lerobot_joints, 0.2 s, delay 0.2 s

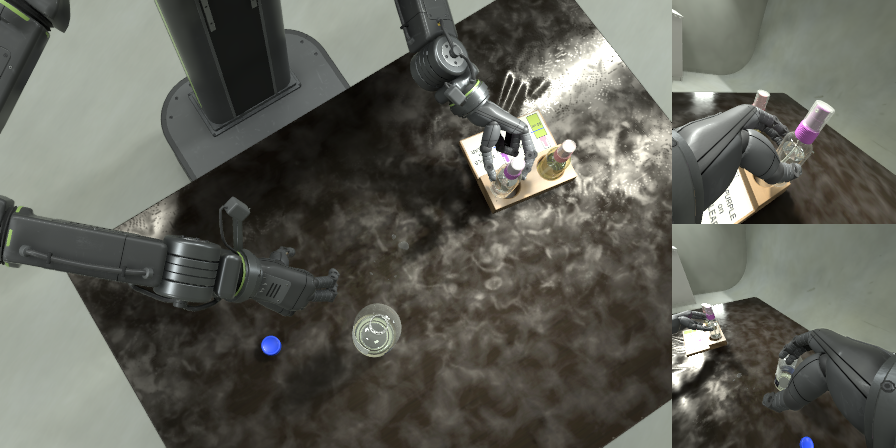R joints 73 65 -93 112 90 -30 26, 471 -152 242, -21 46 -86, 91 42 0, 50, tips 13 8 104, 20 71 105, 6 70 105, -8 34 56, -18 33 50. L joints -15 13 -16 103 -52 -34 142, 487 199 101, 81 -41 -43, -46 -89 0, 30, tips 12 -15 104, 20 -58 106, 5 -58 105, -8 -34 49, -18 -33 44. Torso joints 806. Base. Camera 662 -230 1287, -20 13 -97, 54 84 0
{"right_j1.pos": 72.9, "right_j2.pos": 64.8, "right_j3.pos": -93.3, "right_j4.pos": 112.0, "right_j5.pos": 89.5, "right_j6.pos": -30.4, "right_j7.pos": 25.7, "right_grip.pos": 62, "right_thumb_x.pos": 12.5, "right_thumb_y.pos": 7.9, "right_thumb_z.pos": 104.5, "right_index_x.pos": 20.2, "right_index_y.pos": 71.0, "right_index_z.pos": 104.9, "right_middle_x.pos": 5.5, "right_middle_y.pos": 70.4, "right_middle_z.pos": 105.1, "right_ring_x.pos": -8.2, "right_ring_y.pos": 33.9, "right_ring_z.pos": 55.6, "right_little_x.pos": -18.3, "right_little_y.pos": 33.0, "right_little_z.pos": 49.8, "left_j1.pos": -14.8, "left_j2.pos": 13.3, "left_j3.pos": -15.7, "left_j4.pos": 103.3, "left_j5.pos": -52.3, "left_j6.pos": -33.5, "left_j7.pos": 141.7, "left_grip.pos": 38, "left_thumb_x.pos": 12.1, "left_thumb_y.pos": -15.2, "left_thumb_z.pos": 104.3, "left_index_x.pos": 20.1, "left_index_y.pos": -58.3, "left_index_z.pos": 105.6, "left_middle_x.pos": 5.2, "left_middle_y.pos": -58.0, "left_middle_z.pos": 105.2, "left_ring_x.pos": -7.9, "left_ring_y.pos": -33.7, "left_ring_z.pos": 48.7, "left_little_x.pos": -17.7, "left_little_y.pos": -33.1, "left_little_z.pos": 44.0, "t1.pos": 806.0, "forward.pos": 0.0, "left.pos": 0.0, "turn_left.pos": 0.0}

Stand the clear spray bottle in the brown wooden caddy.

{"right_j1.pos": 72.9, "right_j2.pos": 64.9, "right_j3.pos": -93.3, "right_j4.pos": 112.1, "right_j5.pos": 89.4, "right_j6.pos": -30.3, "right_j7.pos": 25.8, "right_grip.pos": 62, "right_thumb_x.pos": 11.9, "right_thumb_y.pos": 7.9, "right_thumb_z.pos": 104.5, "right_index_x.pos": 20.2, "right_index_y.pos": 70.8, "right_index_z.pos": 104.9, "right_middle_x.pos": 5.5, "right_middle_y.pos": 70.3, "right_middle_z.pos": 105.1, "right_ring_x.pos": -8.3, "right_ring_y.pos": 34.2, "right_ring_z.pos": 55.1, "right_little_x.pos": -18.2, "right_little_y.pos": 32.5, "right_little_z.pos": 50.2, "left_j1.pos": -15.0, "left_j2.pos": 13.0, "left_j3.pos": -14.3, "left_j4.pos": 102.3, "left_j5.pos": -53.8, "left_j6.pos": -33.6, "left_j7.pos": 143.3, "left_grip.pos": 19, "left_thumb_x.pos": 14.3, "left_thumb_y.pos": -33.7, "left_thumb_z.pos": 100.4, "left_index_x.pos": 18.9, "left_index_y.pos": -48.4, "left_index_z.pos": 103.3, "left_middle_x.pos": 4.5, "left_middle_y.pos": -49.0, "left_middle_z.pos": 102.3, "left_ring_x.pos": -8.8, "left_ring_y.pos": -35.4, "left_ring_z.pos": 47.2, "left_little_x.pos": -17.9, "left_little_y.pos": -34.9, "left_little_z.pos": 42.6, "t1.pos": 806.1, "forward.pos": -0.1, "left.pos": -0.2, "turn_left.pos": 0.0}
